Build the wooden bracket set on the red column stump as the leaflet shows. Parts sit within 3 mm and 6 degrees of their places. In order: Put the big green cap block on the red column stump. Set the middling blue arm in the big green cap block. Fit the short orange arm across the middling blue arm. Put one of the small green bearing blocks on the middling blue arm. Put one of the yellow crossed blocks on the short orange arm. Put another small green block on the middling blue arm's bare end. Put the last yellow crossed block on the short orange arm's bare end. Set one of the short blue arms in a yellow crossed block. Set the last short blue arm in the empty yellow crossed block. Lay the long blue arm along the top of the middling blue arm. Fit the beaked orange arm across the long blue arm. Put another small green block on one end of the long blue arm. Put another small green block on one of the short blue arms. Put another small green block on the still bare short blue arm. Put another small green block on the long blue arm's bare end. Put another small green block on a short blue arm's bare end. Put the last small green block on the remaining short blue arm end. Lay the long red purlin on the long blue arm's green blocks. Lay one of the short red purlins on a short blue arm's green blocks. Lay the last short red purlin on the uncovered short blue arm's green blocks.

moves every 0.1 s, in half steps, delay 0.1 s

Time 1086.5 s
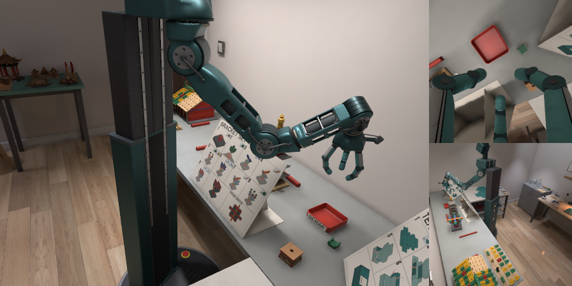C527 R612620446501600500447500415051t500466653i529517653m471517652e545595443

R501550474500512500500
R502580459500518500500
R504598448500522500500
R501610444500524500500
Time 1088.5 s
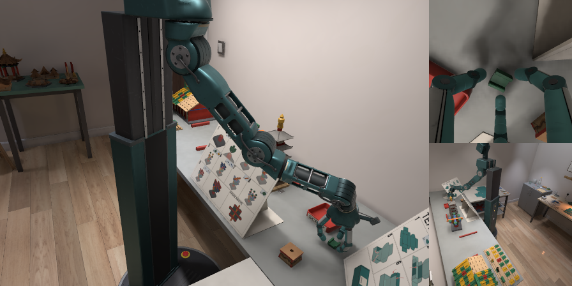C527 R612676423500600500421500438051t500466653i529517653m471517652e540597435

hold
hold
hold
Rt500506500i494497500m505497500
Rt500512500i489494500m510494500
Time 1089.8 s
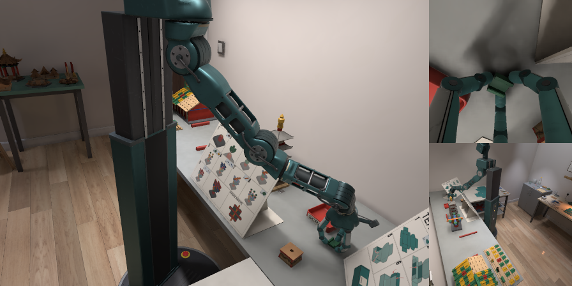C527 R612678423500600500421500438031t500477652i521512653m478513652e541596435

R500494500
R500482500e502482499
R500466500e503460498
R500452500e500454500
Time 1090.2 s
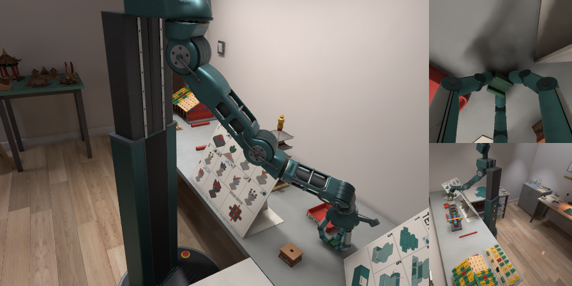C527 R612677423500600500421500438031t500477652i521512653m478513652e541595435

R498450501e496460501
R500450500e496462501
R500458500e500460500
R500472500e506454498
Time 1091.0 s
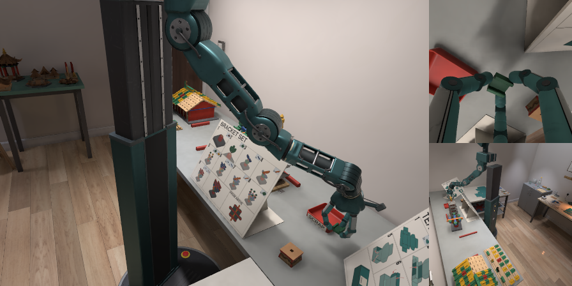C527 R612662423500600500421500438031t500477652i521512653m478513652e541580434

hold
R503486520500496500500
R506472548500490500500
R509456576500482500500i494497497
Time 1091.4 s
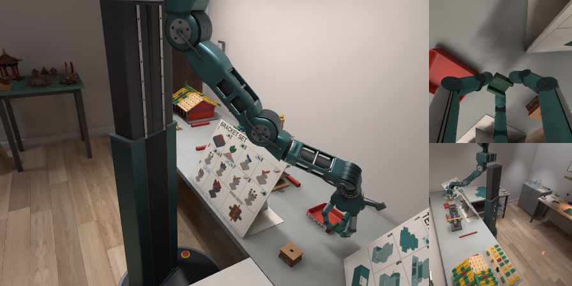C527 R613661425500600500422500437031t500477652i521512653m478513652e541581436

R510446594500476500500
R511440606500474500500
R513436609500474500500
R515436611501474502500i494497498
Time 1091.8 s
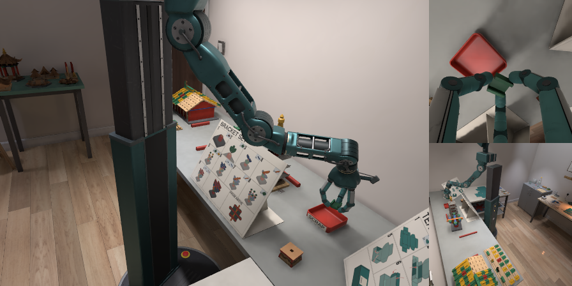C527 R615652441501600500432500427031t500477652i521512652m478513652e539585445

R513436609501474502500
R512438611500474500500
R509438613500474500500
R501440616500472500500
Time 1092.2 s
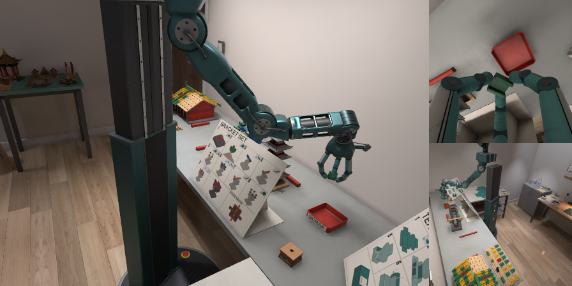C527 R617638466500600499447500415031t500477652i521512652m478513652e543582455

R494444616500472500500
R483452615501472502500
R473456615501472502500
R461464616500472500500
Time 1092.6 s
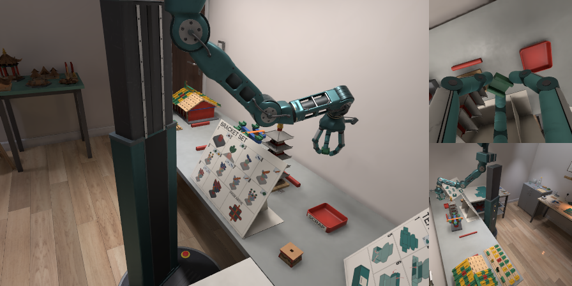C527 R616624494500600499469499405031t500477652i521512652m478513652e547578467

R450472614500470500500
R437480611501470502500
R430486607501470502500
R420494601500470500500
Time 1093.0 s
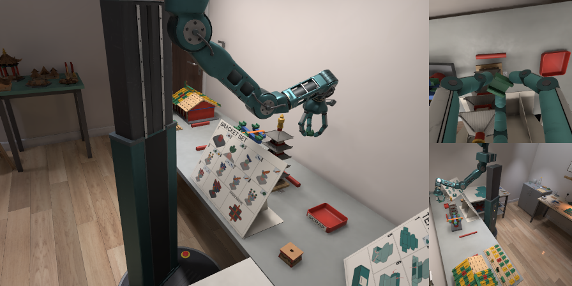C527 R606617519501600499491499400031t500477652i521512652m478513652e544576479

R418496598500470500500
R417500596501468502500i494497498
R417502596501468502500i494497498
R417512593498470501500m506498498
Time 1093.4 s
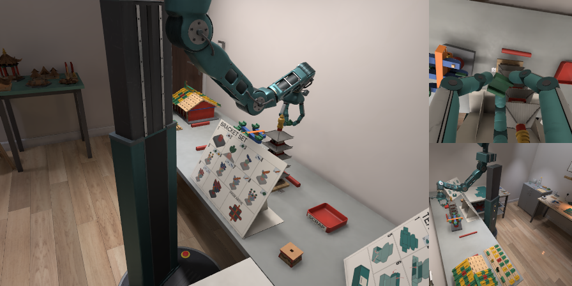C527 R588617542501600499515499401031t500477652i521512652m478513652e537578490

R421524588498472501500m506498498
R440556567501480502500m506498498
R462580543503488500500m506498498
R481578519502494499500m506498498
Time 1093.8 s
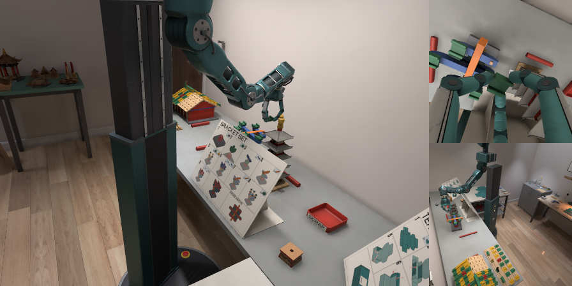C527 R573621559501600498533498406031t500477652i521512652m478513652e530577500

R495558504m506498498
R502530499m506498498
R502508499501500502500m506498498
Rm506498498
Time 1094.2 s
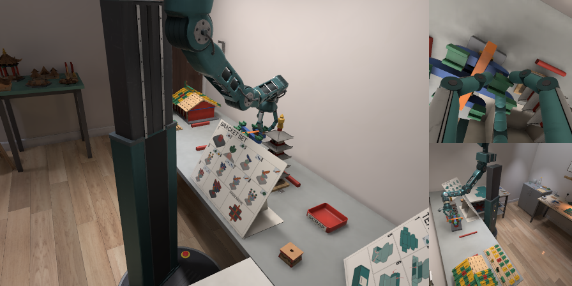C527 R569636563501600498537498407031t500477652i521512652m478513652e528578500

Rt500501500m506498498
R500500500m506498498
R500504500m506498498
R500508500i494497498m506498498
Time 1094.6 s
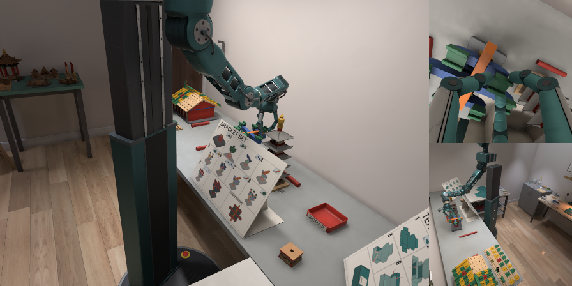C527 R569636563500600498537498407032t500477652i521512652m478513652e529578500

R500510500498498501500t500502499i494497498m506498498
R500510500i494497498m506498498
R500508500m506498498
R500506500m506498498
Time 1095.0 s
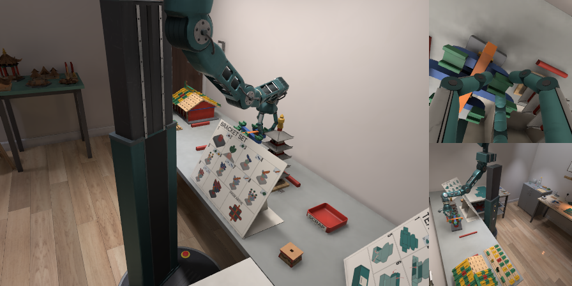C527 R569638563500600498538498407031t500477652i521512652m478513652e529577501

R500506500m506498498
R500506500m506498498
R500506500m506498498
R500504500m506498498
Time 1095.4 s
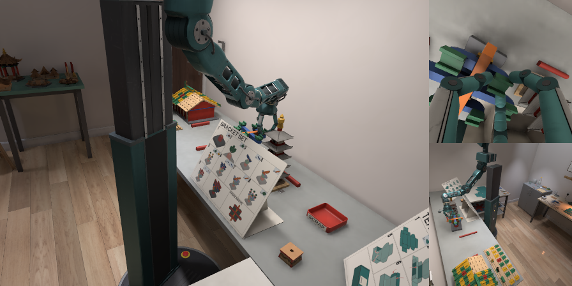C527 R569640563500600498538498407031t500477652i521512652m478513652e530577501

Rm506498498
Rm506498498
Rm506498498
Rt500501500i494497498m505498498
Ri497499499m502499499
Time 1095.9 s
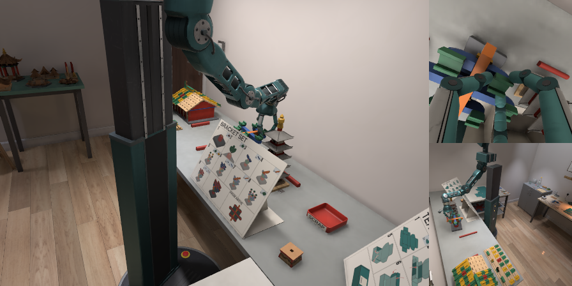C527 R569640563500600498538498407031t500477652i521512652m478513652e530577501

Rt500499500i501500500m499500500
hold
Rt500498500i502501500m499501500
Rt500497500i502501500m498501500
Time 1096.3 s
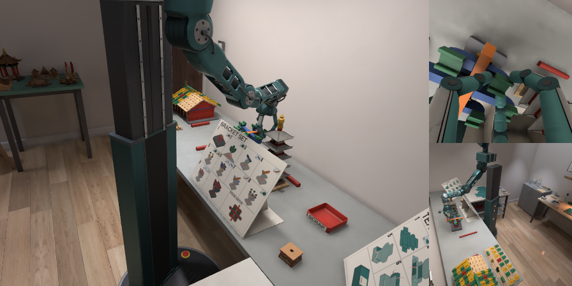C527 R569640563500600498538498407034t500477652i522513653m477513652e530577501

Rt500496500i504502500m496502500
Rt500496500
Rt500496500m498501500
hold
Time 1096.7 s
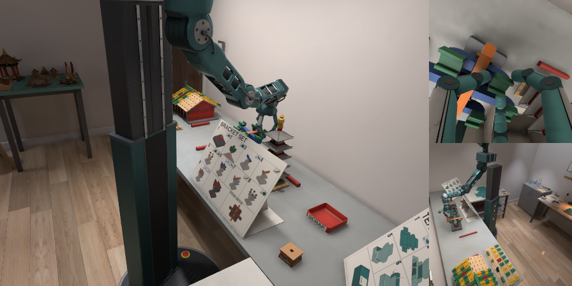C527 R569640563500600498538498407041t500473652i525514653m474515652e530577501

hold
hold
R499486498
R498470497
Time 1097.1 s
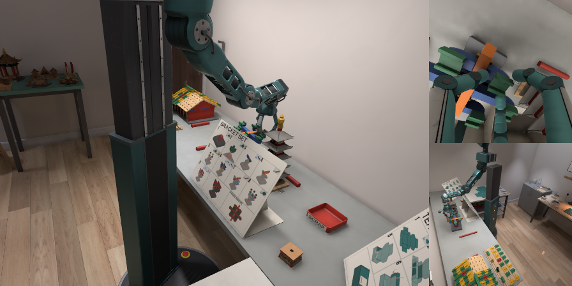C527 R569640563500600498538498407044t500470652i526515653m473515652e530577501

R494466492
R491470487
R484476482
R478482474
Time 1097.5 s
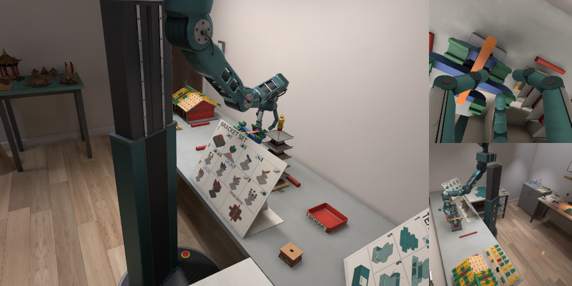C527 R568634561500600498538498407044t500470652i526515653m473515652e528579499

R470486463
R464488455
R465490456
R475490466
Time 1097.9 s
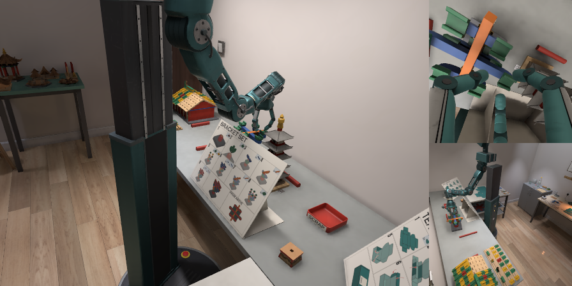C527 R562630554500600498538498407044t500470652i526515653m473515652e522587493

R487494482
hold
hold
hold
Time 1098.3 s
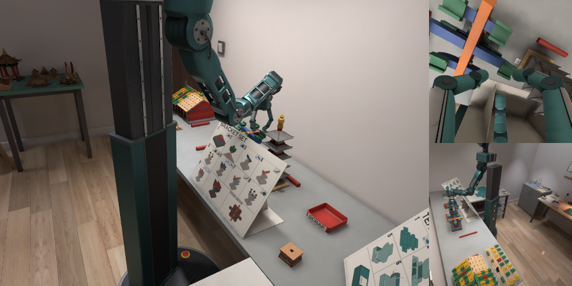C527 R558629549500600498538498407044t500470652i526515653m473515652e520590490

B499500500
R499500498 B495500500
B487500500
B476500503
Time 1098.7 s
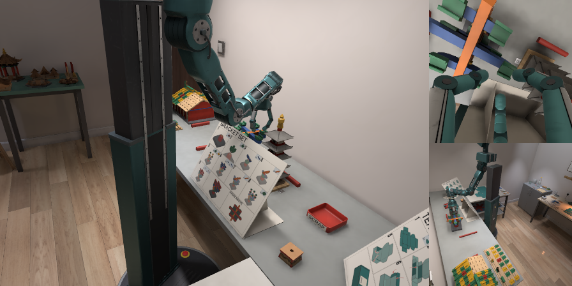C527 R558629549500600498537498407044t500470652i526515653m473515652e519590490

B466499507
B458499510
B450499509
B444498508
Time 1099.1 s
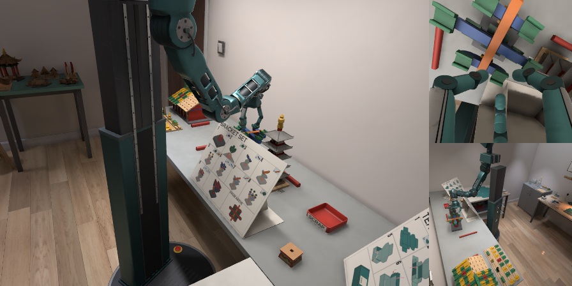C527 R548629556500600498536498407044t500470652i526515653m473515652e508590497

B439498507
B435498504
B433498503
B432498502
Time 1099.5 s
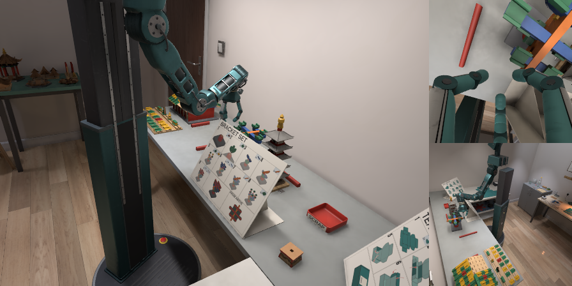C527 R522629573500600498537498407044t500470652i526515653m473515652e486590513

B433498500
B436498499
B440498498
B445499497
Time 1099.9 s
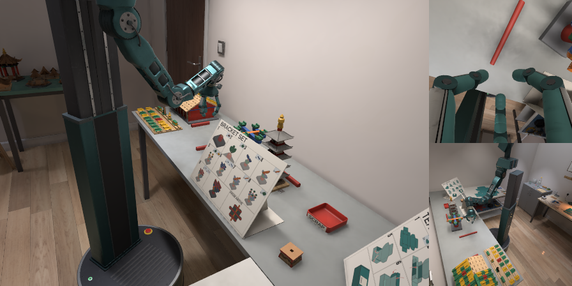C527 R497629590500600498538498407044t500470652i526515653m473515652e461590529

B451499496
B459499497
B468499498
B478499497
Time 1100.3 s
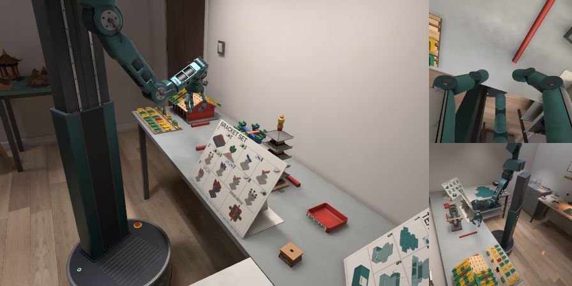C527 R480629602500600497538498407044t500470652i526515653m473515652e443590541

B487499497
B495499500
B499499509
B500499522
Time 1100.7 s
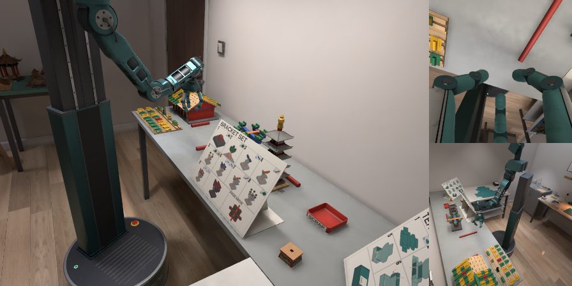C527 R476629604500600498537498407044t500470652i526515653m473515652e438590545

R498500501 B499499536
B497499547
R496500505 B496499555
B496499562
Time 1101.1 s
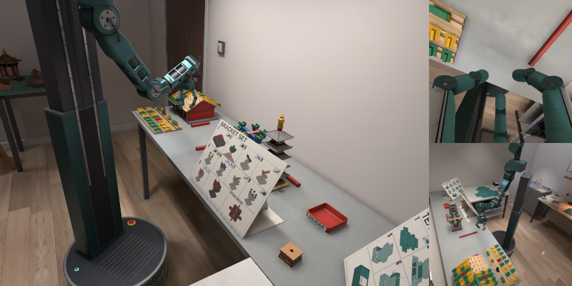C527 R466629614500600498548498412044t500470652i526515653m473515652e435590550

B496499568
B496498573
B496498575
R498500501 B496498576
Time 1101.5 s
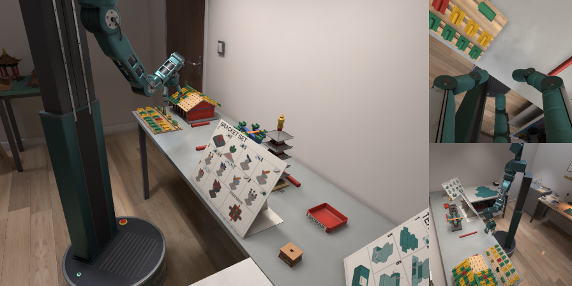C527 R443629630501600498565498424044t500470652i526515653m473515652e426590560

B496498574
B496498571
B497498565
B497498558
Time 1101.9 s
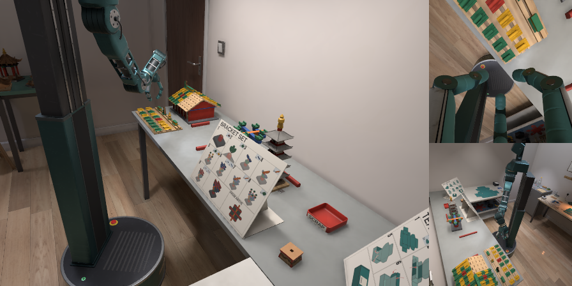C527 R418629640501600498579498439044t500470652i526515653m473515652e415590570

B498498550
R502500498 B498498540
B499498529
B500498518
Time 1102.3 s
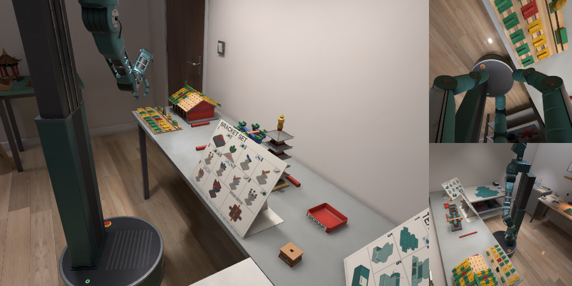C527 R397629644502600498588498453044t500470652i526515653m473515652e406590574

R504498500 B502498508
B508498510
B519499521
R502502500 B531500539
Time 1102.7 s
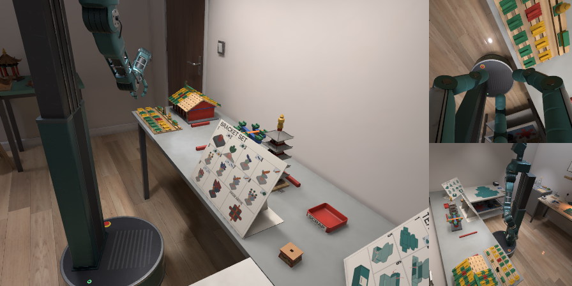C527 R396629645502600498589498454044t500470652i526515653m473515652e405590575

B541501557
B550502567
B557504574
R500500500 B563505579
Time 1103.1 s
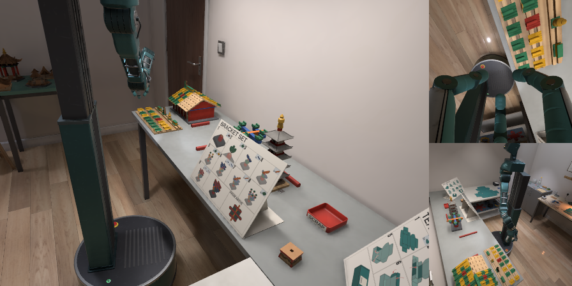C527 R398629649502600498594498467044t500470652i526515653m473515652e416590580

B565506580
B566506579
B564506575
B561506570
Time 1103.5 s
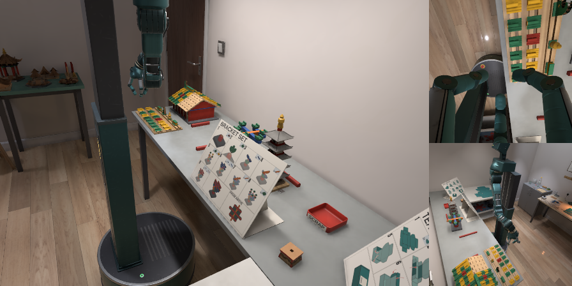C527 R398629656502600499599498489044t500470652i526515653m473515652e430590592

B556505563
R497500501 B548505552
B539504541
B528503528
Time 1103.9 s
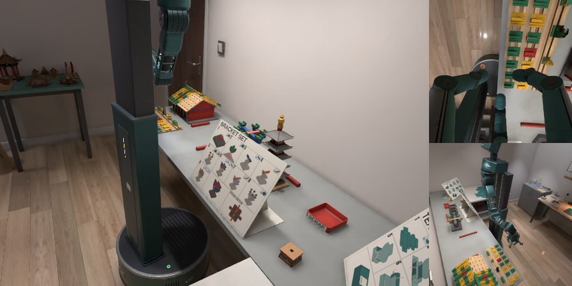C527 R396629661502600499600498508044t500470652i526515653m473515652e440590605

B517503514
R500498497
hold
hold
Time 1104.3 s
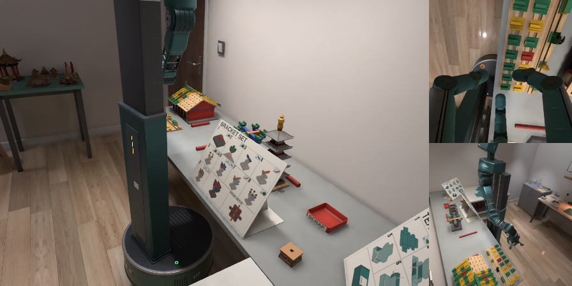C527 R397629664502600499599498511044t500470652i526515653m473515652e443590610

hold
hold
hold
hold
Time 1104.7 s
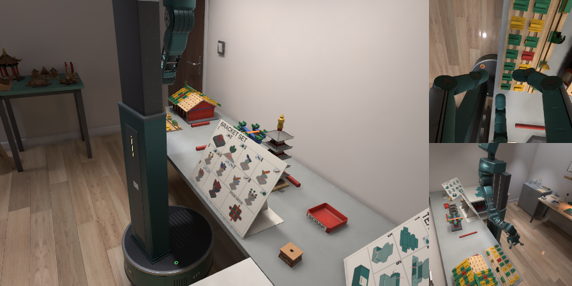C527 R397629663502600499599498511044t500470652i526515653m473515652e443590610

R498500499
hold
hold
R523500487498508499500t500503501i496498500m503498500 B500500500
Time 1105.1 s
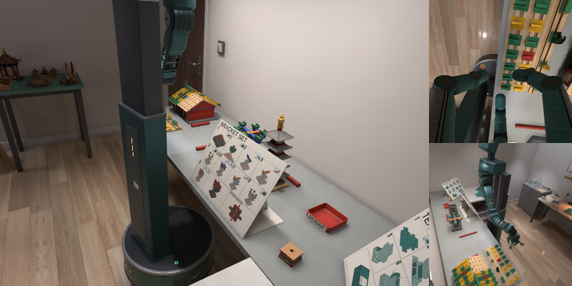C527 R396629663502600499599498512044t500470652i526515653m473515652e443590610

R548500474497520500500t500504501i495497500m504498500
R575500457497530500500t500504500m504498500
R594500444496538499500t500506500i495497500m504498500
R606500436494544498500t500506500i495497500m504498500
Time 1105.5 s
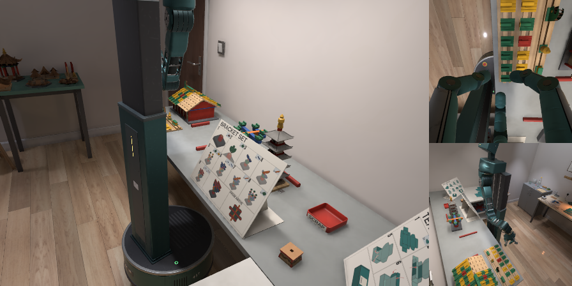C527 R406629658502600497600498498036t500473653i522513653m477514652e449595603

R610500434492546497500i495497500m504498500
R610500434494546495500t500505500i495497500m504497500
R611500437492546494500t500505500i495497500m504497500
R612500435492546494500t500505500i495497500m504497500
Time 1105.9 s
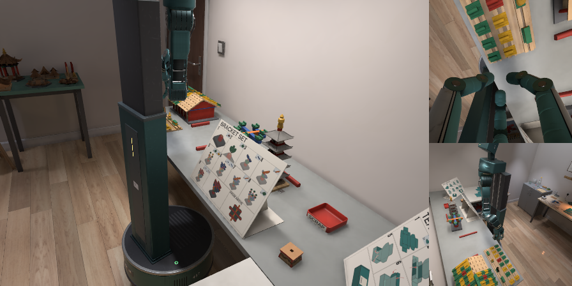C527 R432629642501600492592496461023t500481653i516509653m481511653e461603586

R612502435492546494500t500505500i495497500m504497500
R612502435493546492500t500505500i495497500m505497500
R612500435493546492500t500505500i495497500m505497500
R612500435495546491500t500505500i495497500m505497500
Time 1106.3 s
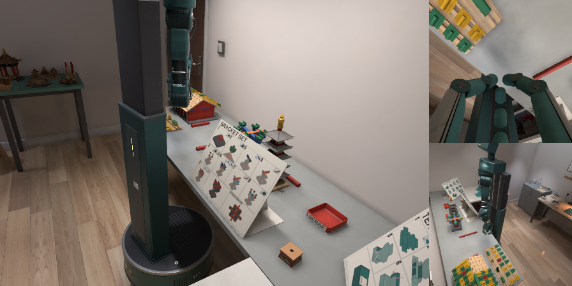C527 R454629629501599487576491435012t500486653i511506653m486508653e466605569

R612502435496544489500t500506500i494497500m505497500
R613502434499544489500t500506500m505497500
R613502434501544486500t500505500i497498499m505497500
R612500435502546484500t500503499i497498498
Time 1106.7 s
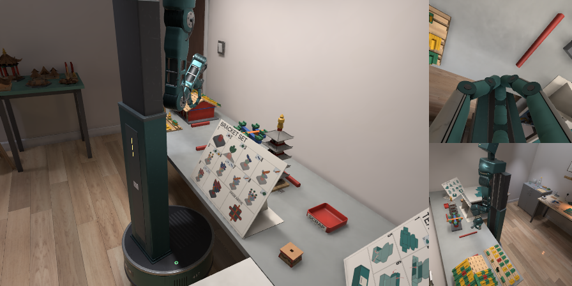C527 R481629613502599485545486412001t500492654i507504654m491505653e461604558

R612500435501544483500t500506497i492496496m506496497
R615502435496544482500i493496496m505497497
R616502436494544482500t500506497i493496496m505497496
R616500436491544485500i493496496
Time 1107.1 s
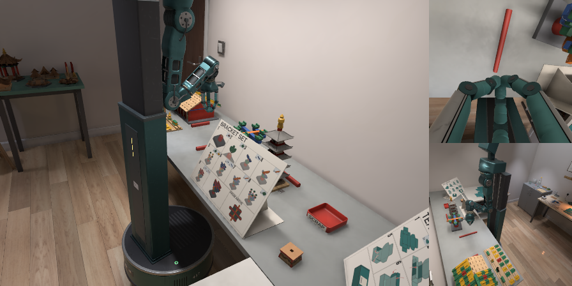C527 R505629598507598484511483402000t500493654i507504654m493504653e455604560

R616500436489546489500t500506497m505497497
R617502434486546492500
R617500434487546495500t500505497
R617500434488546493500
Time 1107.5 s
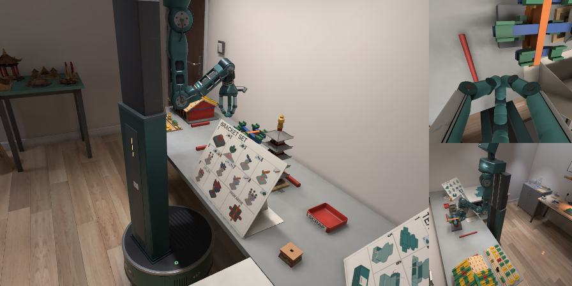C527 R529629584506596474476476406000t500493653i506504654m493504653e466605568

R617500434489544491500i494496496
R615500435491544488500
R615498435492544484500
R616498433491542483500
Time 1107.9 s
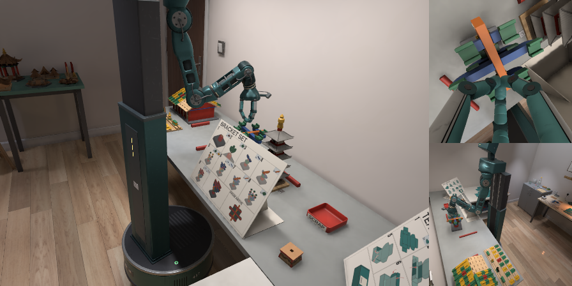C527 R554629569501594466444472422000t500493653i506504653m493504653e484603570

R617500434492542481500t500504497
R616500436493542479500i494497497
R615502435492542478500
R611518437492540481500
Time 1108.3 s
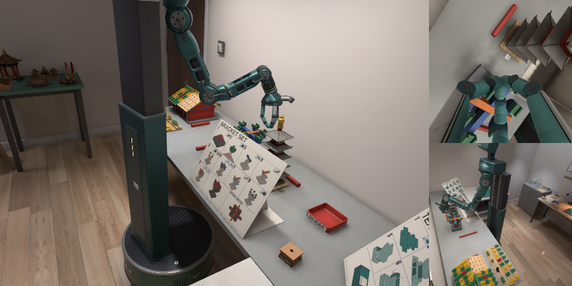C527 R578629555501592461419478446000t500492652i506504653m493504653e500598568

R601542442494534482500i495497497
R575570460494524485500
R544590476496514489500
R519582492498506493500
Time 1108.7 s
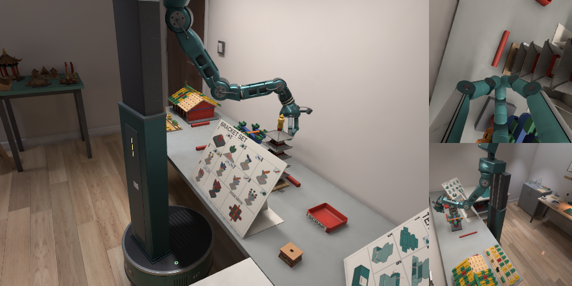C527 R596641544500590457407485467000t500492652i506504653m493504653e513591566

R506558499t500504498
R502530501
hold
hold
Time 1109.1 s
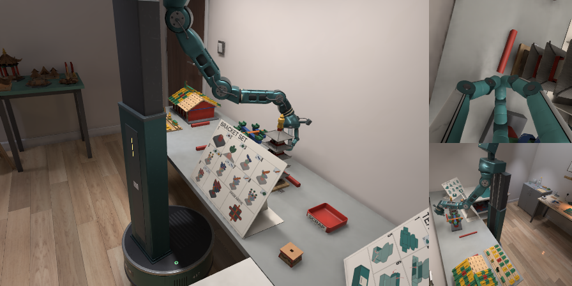C527 R598651543501590456406486469000t500492652i506504653m493504653e515590566

hold
R500504503
R500518503e500518500
R500534500e500536500
R500546500e500544500
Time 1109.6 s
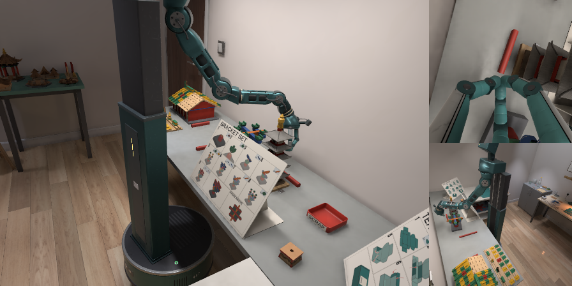C527 R598653543502590456406487469000t500492652i506504653m493504653e515591566

R501546498e500542500
R500540500e500542500
R500526500e500534500
Ri496497497
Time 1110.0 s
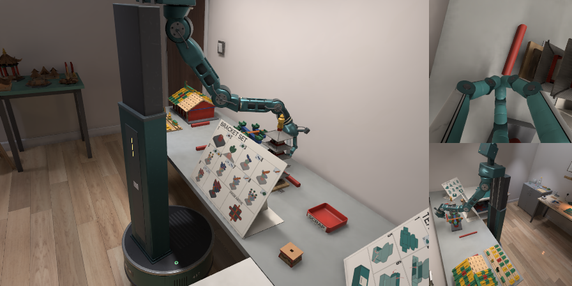C527 R598662543502590456406487469000t500492652i506504653m493504653e515601566

hold
Rt500503498
hold
Rm505497497
